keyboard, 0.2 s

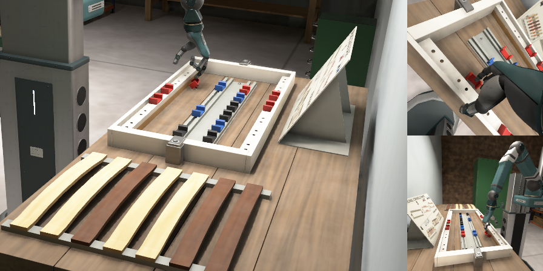R -14 585 1894, -49 87 7, 86 50 -12, 47, tips 15 4 124, 16 89 125, 7 44 74. Base. Camera 649, 3 40 92, 100 -7 0

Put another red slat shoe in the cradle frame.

> d3 f11 x1
